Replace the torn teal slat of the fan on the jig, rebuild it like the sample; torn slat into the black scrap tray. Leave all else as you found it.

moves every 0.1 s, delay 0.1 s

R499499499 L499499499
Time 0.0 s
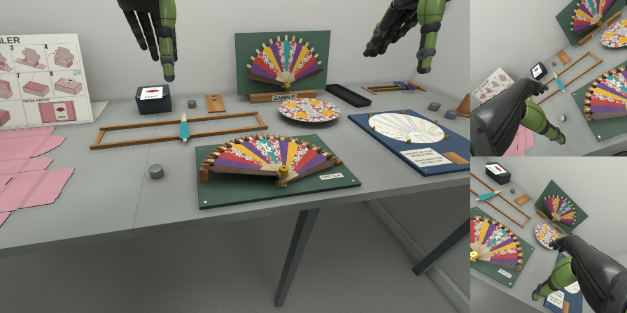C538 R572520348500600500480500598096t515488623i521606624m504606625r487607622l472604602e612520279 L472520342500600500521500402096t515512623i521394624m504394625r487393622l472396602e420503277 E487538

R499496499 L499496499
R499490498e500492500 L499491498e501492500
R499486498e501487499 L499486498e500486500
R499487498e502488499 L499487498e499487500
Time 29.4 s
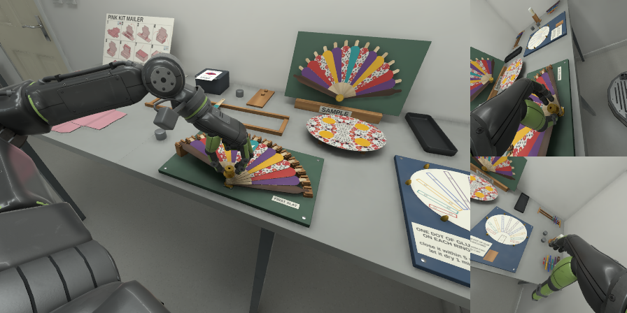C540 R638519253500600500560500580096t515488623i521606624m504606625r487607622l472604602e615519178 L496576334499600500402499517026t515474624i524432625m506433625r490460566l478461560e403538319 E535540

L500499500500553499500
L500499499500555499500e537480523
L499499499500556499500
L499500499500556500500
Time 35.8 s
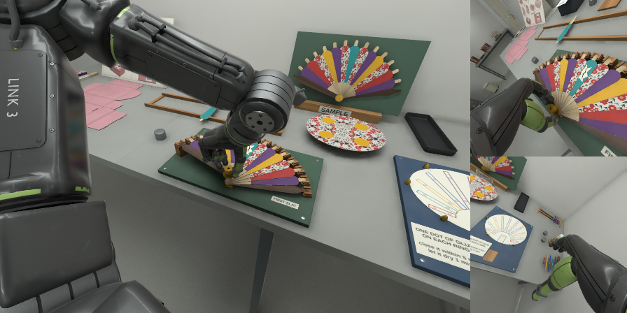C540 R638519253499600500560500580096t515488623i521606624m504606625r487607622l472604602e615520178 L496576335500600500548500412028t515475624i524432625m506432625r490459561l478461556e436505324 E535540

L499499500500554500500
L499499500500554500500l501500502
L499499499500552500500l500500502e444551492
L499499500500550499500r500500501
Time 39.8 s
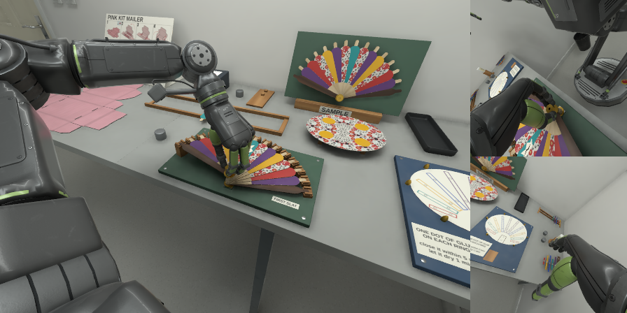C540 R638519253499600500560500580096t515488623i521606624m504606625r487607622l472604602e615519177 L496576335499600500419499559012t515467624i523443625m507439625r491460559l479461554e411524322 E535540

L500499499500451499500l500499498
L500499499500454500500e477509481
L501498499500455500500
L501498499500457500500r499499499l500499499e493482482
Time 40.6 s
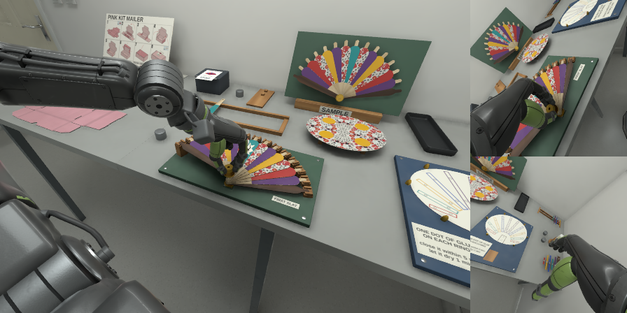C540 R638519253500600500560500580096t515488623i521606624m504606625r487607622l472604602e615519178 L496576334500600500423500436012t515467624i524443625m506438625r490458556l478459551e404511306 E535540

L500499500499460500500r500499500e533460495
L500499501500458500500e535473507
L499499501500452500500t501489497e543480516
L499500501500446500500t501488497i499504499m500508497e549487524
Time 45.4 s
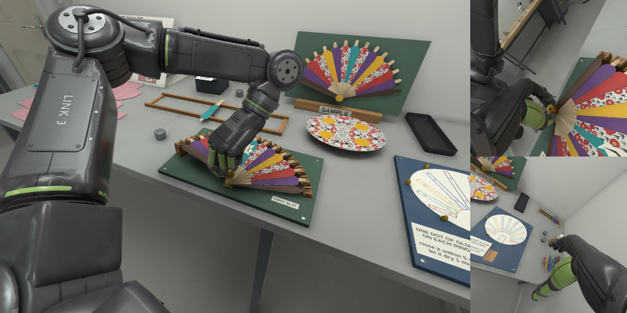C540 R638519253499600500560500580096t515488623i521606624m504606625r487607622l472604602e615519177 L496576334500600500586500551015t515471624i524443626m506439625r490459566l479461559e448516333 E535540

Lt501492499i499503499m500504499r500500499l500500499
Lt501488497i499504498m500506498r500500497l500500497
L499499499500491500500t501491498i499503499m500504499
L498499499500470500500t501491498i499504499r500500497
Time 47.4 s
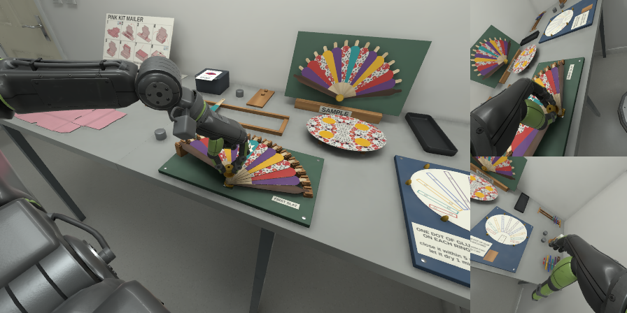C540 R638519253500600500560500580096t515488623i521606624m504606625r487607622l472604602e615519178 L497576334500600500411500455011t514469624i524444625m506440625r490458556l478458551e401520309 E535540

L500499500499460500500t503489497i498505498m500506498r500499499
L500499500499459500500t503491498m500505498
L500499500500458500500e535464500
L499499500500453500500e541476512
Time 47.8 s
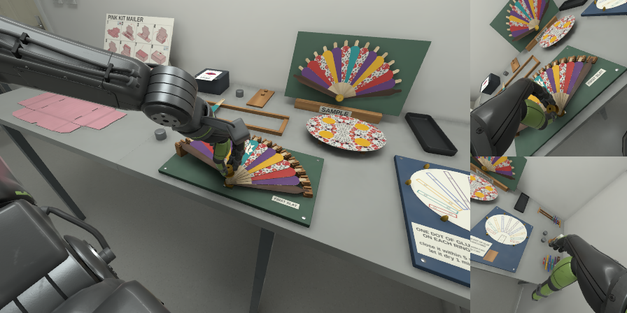C540 R638519253500600500560500580096t515488623i521606624m504606625r487607622l472604602e615519178 L496576335499600500446500416012t515469624i524444625m506440625r490457556l478458551e409504304 E535540

L499500501499447500500t502489497m500506498e548483522
L499500501500445500500t502487496i499506498m500507497e552493529
L500500501500445500500t502486496i499507498e549504532
L499500501500444500500e544514533
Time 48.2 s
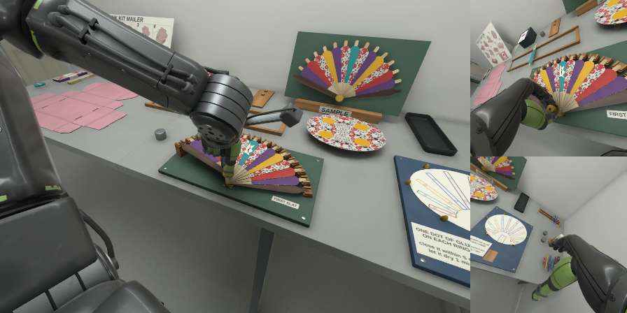C540 R638519253500600500560500580096t515488623i521606624m504606625r487607622l472604602e615519178 L496576335500600500521500402012t515469624i524444625m506440625r490457556l478458551e429496312 E535540

L498499500500444500500e540513525
L498500500500445500500
L498500500500447500500t502489497i498505498m500506498e529502508
L498499499500462500500t501496499i499502499m500502499
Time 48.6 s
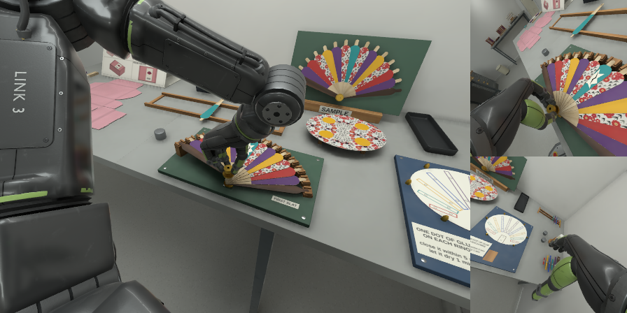C540 R638519253500600500560500580096t515488623i521606624m504606625r487607622l472604602e614519178 L496576335500600501591500458012t515469624i524444626m506440625r490457556l478458551e449500323 E535540

L498499500500481500500t500501500i500499500m500499500e506506506
L498500500500493500500t500503500i500497500m500497500
L498500500500501500500t500505500i500495500m500495500
L499499500500521499500t500506500i501489500m500493500r500501502l500501501
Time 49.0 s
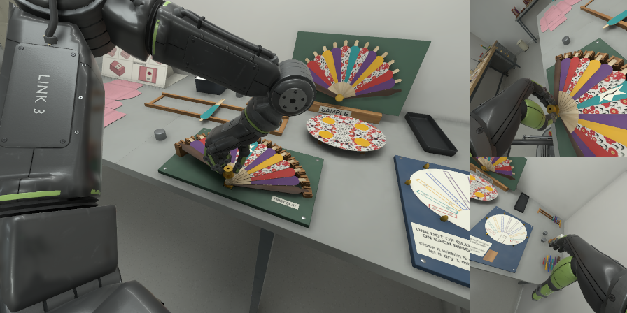C540 R638519253499600500560500580096t515488623i521606624m504606625r487607622l472604602e615519177 L496576334499600500597501474018t515472624i524441626m506437625r490457556l478458551e451502324 E535540

L499499500500542499500i500491500m500495500r500502506l501502505
L499499500500553500500t501500500m500498500r500501505l500502504e469506499
L499499500500555500500t500498500i499499500r500501503l501502506
L499499500500555499500r500502503
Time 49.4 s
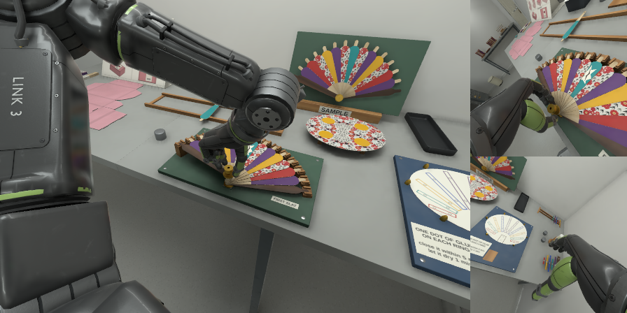C540 R638519253499600500560500580096t515488623i521606624m504606625r487607622l472604602e614519178 L496576335500600500563500423028t515475624i524432626m506432625r490459561l478460555e443503324 E535540

L499499500500555499500t500499500r500502504l501500504e445528496
L499499499500554500500l500500502
L499499500500552500500
L499499500500551500500r500499501l500500501e450554491
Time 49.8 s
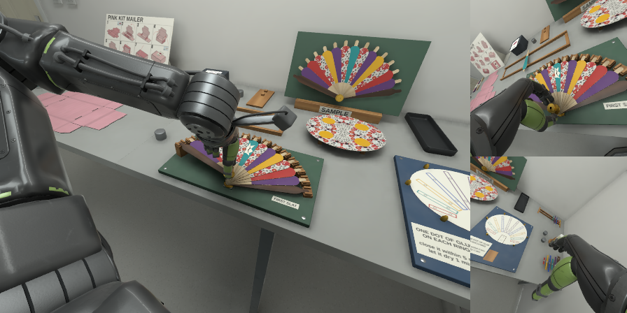C540 R638519253499600500560500580096t515488623i521606624m504606625r487607622l472604602e615520178 L496576334500600499477499403026t515474624i524433626m506433625r490461565l478461559e414519322 E535540

L500499500501549500500r500499501
L500499500501547500500r500499501
L499500500500547500500
L499500500500547500500
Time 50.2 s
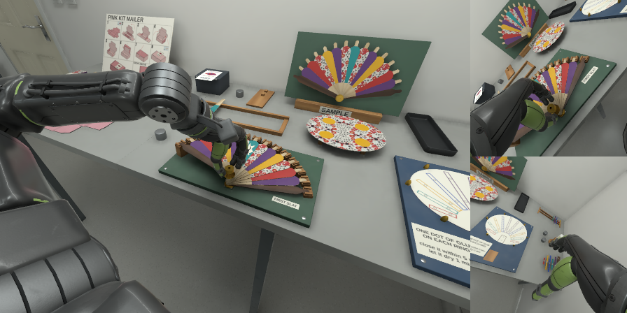C540 R638519253500600500560500580096t515488623i521606624m504606625r487607622l472604602e615520177 L496576334499600499418499443026t515474624i524433626m506433625r490460566l478461560e401538318 E535540

L500499500500546499500
L500499500500546500500
L499500501501547500500e511492509
L499500500501548499500
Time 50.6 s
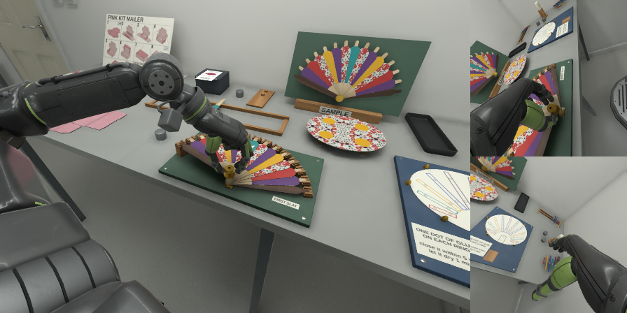C540 R638519253500600500560500580096t515488623i521606624m504606625r487607622l472604602e615520177 L496576334499600500400499500026t515474624i524433626m506433625r490460566l478461560e401540318 E535540

L499499500500549500500
L500498500500552500500
L500499499500555500500e539480523
L500500499500556499500
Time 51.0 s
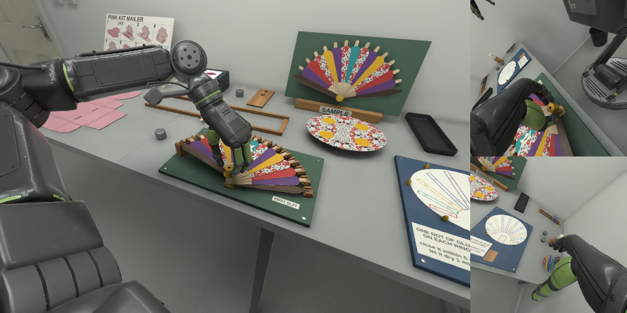C540 R638519253500600500560500580096t515488623i521606624m504606625r487607622l472604602e615519177 L496575334499600500435499576026t515474624i524433626m506433625r490460566l478461560e415530327 E535540

L500500500500555499500
L499500500500555500500e545482515
L499500499500555500500e547476509
L499500499500555500500e541476503
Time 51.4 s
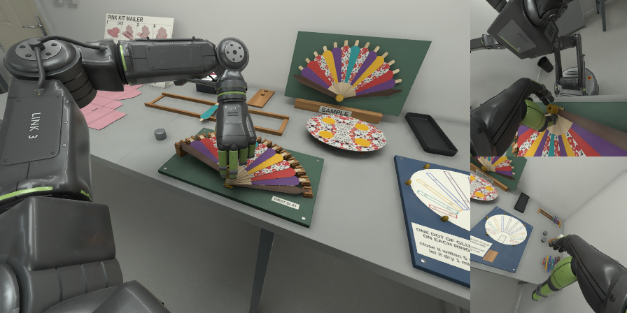C540 R638519253500600500560500580096t515488623i521606624m504606625r487607622l472604602e615519177 L496576334500600500513500599026t515474624i524433626m506433625r490460566l478461560e435522333 E535540

L499499499501555500500e537479500
L499499500501555500500
L499500500500547500500t500495500i500506500m500505500
L499500499500528500500
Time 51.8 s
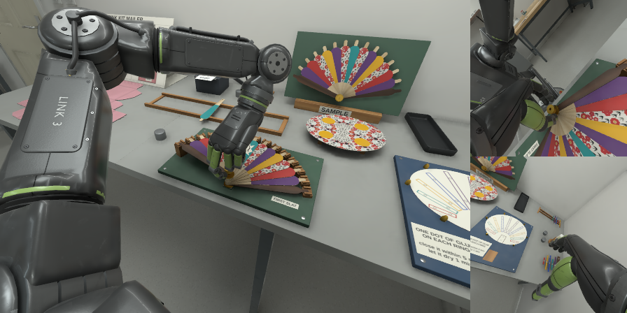C540 R638519253499600500560500580096t515488623i521606624m504606625r487607622l472604602e614519177 L496576335499600500580500560025t515473624i524434626m506434625r490460566l478461560e447516333 E535540

L499499499500512500500t500495500i500506500m500505500
L499499500500504500500t500496500i500506500m500505500
Lt500501500i500506500m500505500
Li500506500m500501500
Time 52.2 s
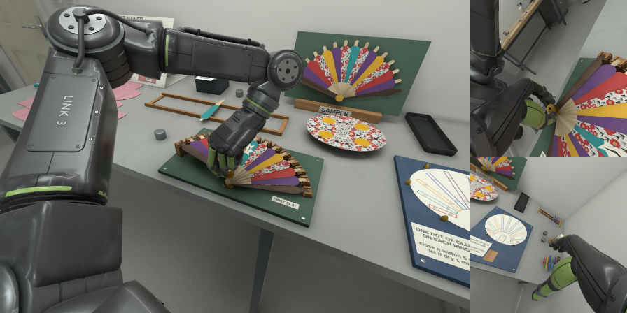C540 R638519253499600500560500580096t515488623i521606624m504606625r487607622l472604602e615519177 L496576334499600500586500551015t515470625i524441626m506439626r490460566l478461560e448516333 E535540

Lt500497499i500502499m500502499
Lt501490498i499502499m500503499r500500499l501500499
L499499500500489500500t501488497m500504498r500500497l501500497
L498499499500467500500t501488497i499504499m500505498
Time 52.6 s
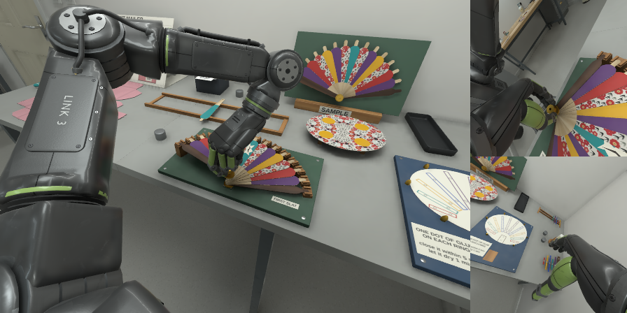C540 R638519253499600500560500580096t515488623i521606624m504606625r487607622l472604602e615519177 L496576334499600501585500553014t515470625i524443626m507440626r490460565l479461559e448516333 E535540

L498499499500451499500i499505498r500500497
L498499500500446499500m499506498r500500497l501500497
L499499500500445500500t501488497i499506498m499507497
L499498500500445500500t502486496r500500497
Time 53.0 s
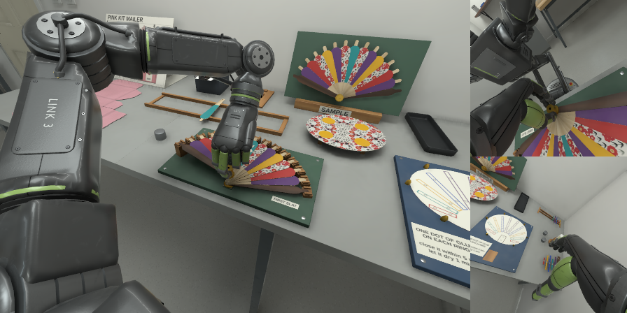C540 R638519253499600500560500580096t515488623i521606624m504606625r487607622l472604602e615519177 L496576334499600500519500598012t515469624i524443625m506440626r490460561l479461555e437518332 E535540

L499498499500445500500t502485496i499507498m500508497r500499497l500500498
L499498499500445500500l500500498
L500498499500445499500r500499498l500500498
L500499499501445499500i498507497r500499498l500499498
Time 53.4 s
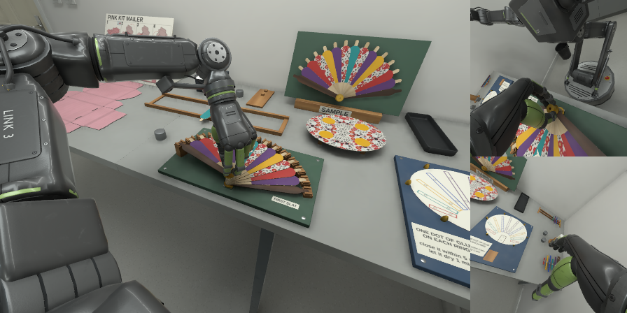C540 R638519253499600500560501580096t515488623i521606624m504606625r487607622l472604602e615519177 L496576334499600500440500580012t515468624i525443626m507440626r490459558l479461553e418522325 E535540

L500499499501447500500
L500499499500449500500
L500499500499452500500m499508496r499499499l500499499
L500499500500455500500e482505483
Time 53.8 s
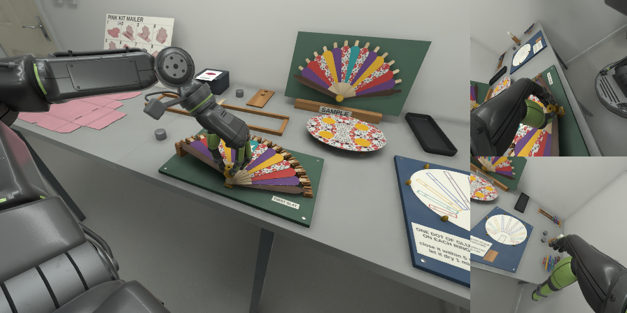C540 R638519253499600500560500580096t515488623i521606624m504606625r487607622l472604602e615519177 L496576334499600500403499523012t515468624i524443625m506440626r490459557l479460552e405528318 E535540

L501499499500457500500e489489483
L501498499500458500500
L500499500500459500500
L500499500500460500500
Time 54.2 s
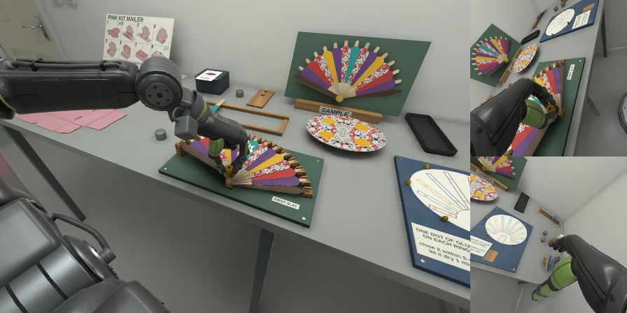C540 R638519253500600500560500580096t515488623i521606624m504606625r487607622l472604602e615520177 L496576334500600500411500453011t515468624i524443625m506440625r490458556l478459551e401520309 E535540

L500499500500460500500t503486496i498506498r500499500l500499500
L500499500499459500500t503487496m500506498
L500499500499458500500t502490497i499505499m500505498e535467501
L500500501500453500500e541477513
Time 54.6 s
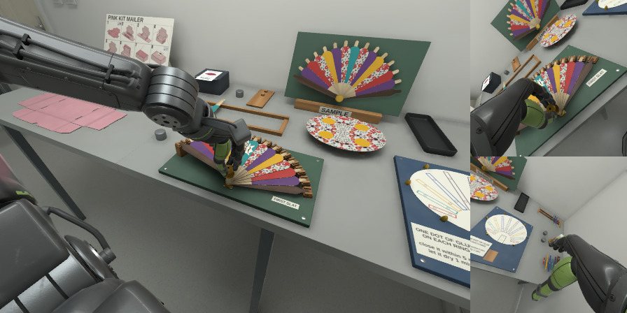C540 R638519253500600500560500580096t515488623i521606624m504606625r487607622l472604602e615520178 L496576334499600500454500411012t515468625i524443626m506440625r490457556l478458551e413501306 E535540

L499500501500447500500t501488497i499506498m500506498e548484522
L499500501500444500500t501487496i498507497m500507497e551493529
L499500501500444500500t502485495e549504532
L499500500500444500500e544514533
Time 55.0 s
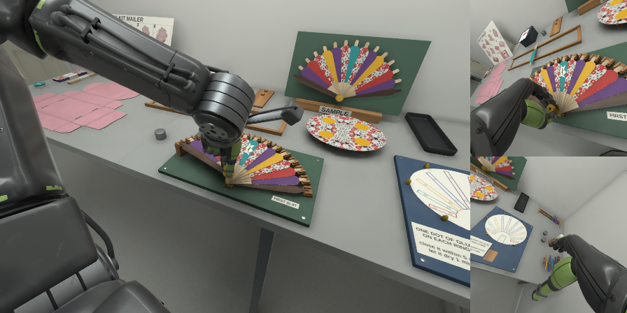C540 R638519253500600500560500580096t515488623i521606624m504606625r487607622l472604602e615519178 L496575335500600500533500406012t515468624i524443625m506440625r490457556l478458551e434498316 E535540

L498500500500445500500e540512525
L498500500500445500500t501486496
L498500500500448500500e529501506
L498499500500464500500
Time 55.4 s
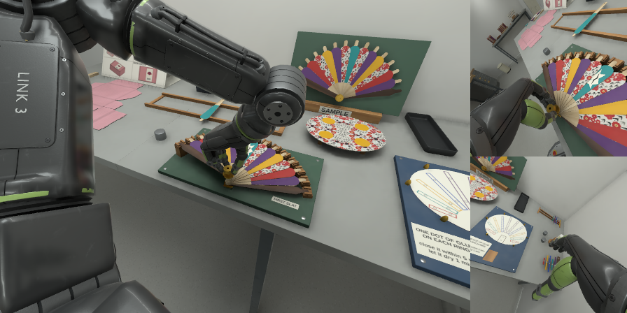C540 R638519253500600500560500580096t515488623i521606624m504606625r487607622l472604602e614519177 L496576334500600500587500452012t516468624i524442625m506440625r490457556l478458551e447500322 E535540

L498499500500482500500e505505505
L498498500t500488497m500506498
L498497500500499500500t500490497i499506498m500505498
L499496500
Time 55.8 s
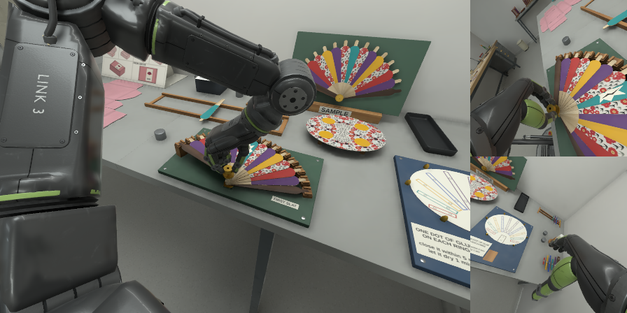C540 R638519253499600500560500580096t515488623i521606624m504606625r487607622l472604602e615519177 L496575334500600500597501475012t515468625i524443625m506440626r490457556l478458551e451502324 E535540

L499496500i499505498
L499496500
hold
hold
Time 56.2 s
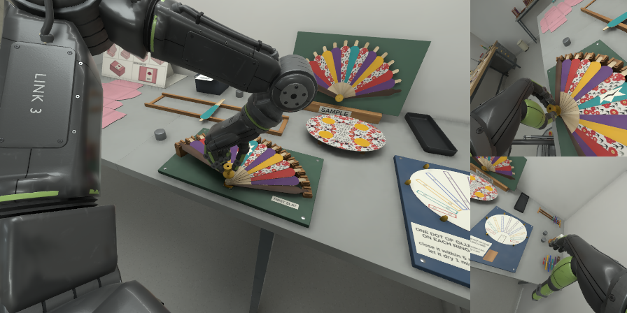C540 R638519253499600500560500580096t515488623i521606624m504606625r487607622l472604602e615520177 L496574335499600500597501475012t515468624i524443625m506440626r490457556l478458551e451501324 E535540

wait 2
L499494500500509500500
L498489500500520500500
L497487500500531499500
L497488501500538499500e472503497
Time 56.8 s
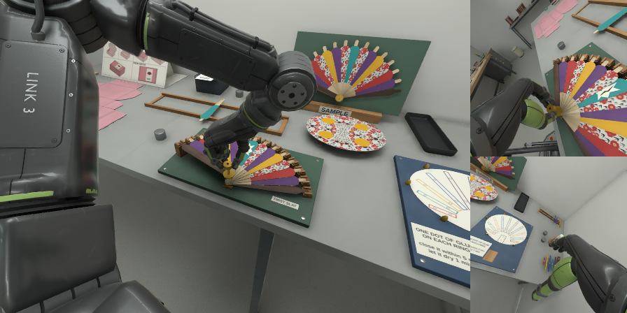C540 R638519253499600500560501580096t515488623i521606624m504606625r487607622l472604602e614520177 L496571335499600500590501456012t515468624i524443625m506440626r490457556l478458551e446500322 E535540

L496489501500542500500e465509498
L495491502500545500500t501487496i499506498m500506497e459514497
L495491502500545500500t501486496i498507498m500507497e454519496
L496490501500545500500t501485496e452527497
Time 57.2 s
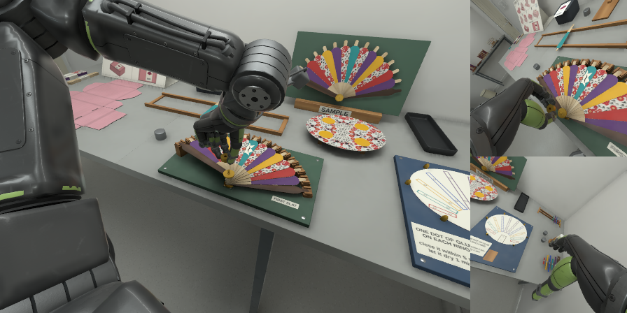C540 R638519253499600500560501580096t515488623i521606624m504606625r487607622l472604602e615519178 L495567335500600500545500411012t515468624i524443625m506440625r490457556l478458551e429506321 E535540

L496491501500545500500
L496492501500542500500
L496493501500535500500i499508497
L497495501501527500500
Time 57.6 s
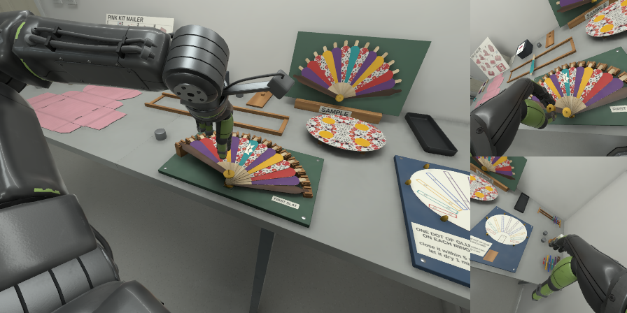C540 R638519253499600500560500580096t515488623i521606624m504606625r487607622l472604602e615519178 L493563336500600500482500402012t515468625i523442626m506440625r490457556l478458551e411520319 E535540

L499497501501515500500
L500498500500505500500t500488496i499506498
Lt500490497i499505499m500506498
hold
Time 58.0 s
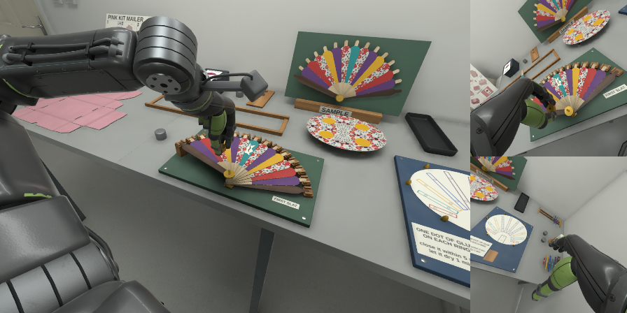C540 R638519253500600500560500580096t515488623i521606624m504606625r487607622l472604602e615519177 L493562336500600500463500407012t515468625i524443625m506440625r490457556l478458551e407524318 E535540

L499500500500501500500i498505498
L494501501500508500500t501490497
L488501503500517500500
L481502504499527500500
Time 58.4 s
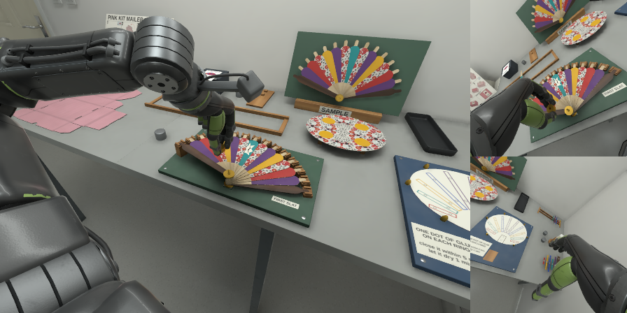C540 R638519253499600500560500580096t515488623i521606624m504606625r487607622l472604602e615519178 L491563337500600500456500410012t515468624i524443625m506440626r490457556l478458551e403531317 E535540

L476502505500534500500
L473503506500539500500
L472503506500541500500t501487496i499506498
L474503506500540500500t501486496i499507498m500507497
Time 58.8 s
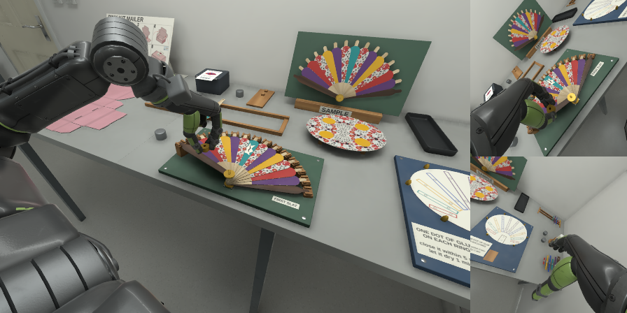C540 R638519253500600500560500580096t515488623i521606624m504606625r487607622l472604602e615519178 L481564339500600499417499445012t515468624i523443625m506440626r490457556l478458551e395553312 E535540

L477503505501536500500t502485495
L482502504501529500500m500508496
L486501503501521500500
L493500502500511501500
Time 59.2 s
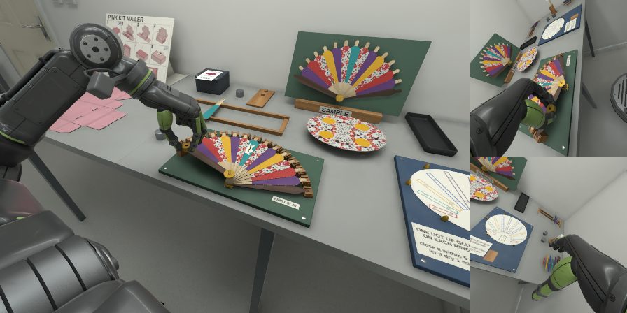C540 R638519253500600500560500580096t515488623i521606624m504606625r487607622l472604602e615519177 L472565341500600500400500490012t515468624i524443626m507440626r490457556l478458551e394558310 E535540

hold
hold
hold
hold
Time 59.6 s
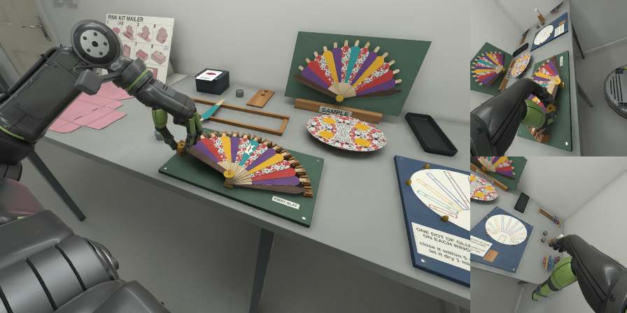C540 R638519253500600500560500580096t515488623i521606624m504606625r487607622l472604602e615519177 L471565341500600499400500497012t515468624i524443626m507440625r490457556l478458551e394557311 E535540

hold
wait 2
Le503506503
hold
Le505509505
